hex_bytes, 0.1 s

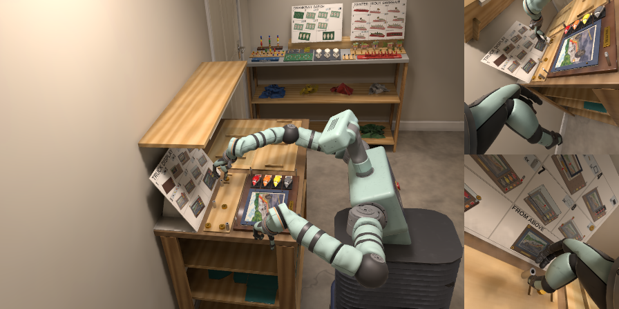R -151 1025 1463, 0 100 0, -85 0 53, 23, tips 13 21 104, 20 57 105, 6 57 105. L 13 975 981, 0 100 0, 69 0 -72, 41, tips 13 -2 104, 12 -76 105, 5 -37 62. Base. Camera 1085, -5 53 85, 100 10 0

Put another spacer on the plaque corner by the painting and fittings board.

80780182A800800800B5B8008008008008008008008008008008008008008008007BD800800800800800800800800800800800800
